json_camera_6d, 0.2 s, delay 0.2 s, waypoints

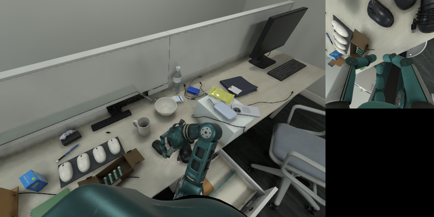R 14 193 633, -45 69 56, 64 69 -34, 19, tips 0 -18 152, 15 9 152, -15 9 152. Base. Head 41 49. Camera 1511, 0 -65 -76
{"arm": {"position": [0.014, 0.193, 0.633], "rotation": [0.623, -0.206, 0.755, 0.640, 0.690, -0.339], "gripper": 0.019, "thumb": [0.000, -0.018, 0.152], "index": [0.015, 0.009, 0.152], "middle": [-0.015, 0.009, 0.152]}, "base": [0.000, 0.000, 0.000], "head": [0.718, 0.858]}

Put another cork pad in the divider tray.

{"arm": {"position": [-0.114, 0.193, 0.636], "rotation": [0.336, -0.167, 0.927, 0.867, 0.441, -0.235], "gripper": 0.019, "thumb": [0.000, -0.017, 0.152], "index": [0.015, 0.009, 0.152], "middle": [-0.016, 0.008, 0.152]}, "base": [0.000, 0.000, 0.000], "head": [0.705, 0.863]}
